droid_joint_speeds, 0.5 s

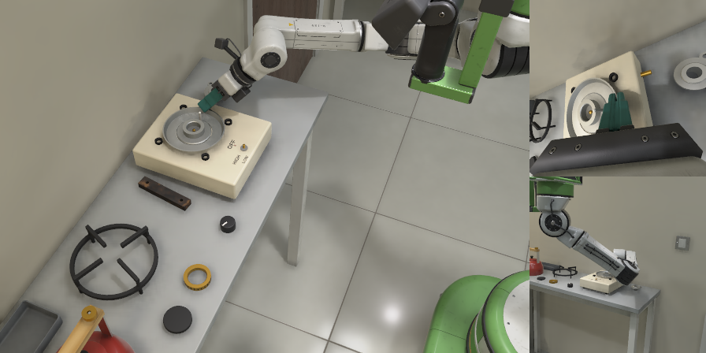R joints 56 54 -81 88 -126 51 34, 948 20 93, 62 32 -71, 3 -92 -39, 2. Torso joints 516. Base. Camera 402 950 1109, 24 -59 -77, -92 -39 1

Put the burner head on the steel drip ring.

[0.00, 0.01, 0.01, 0.01, 0.00, 0.02, 0.01, 0.82, 0.000, 0.000, 0.000, 0.000]
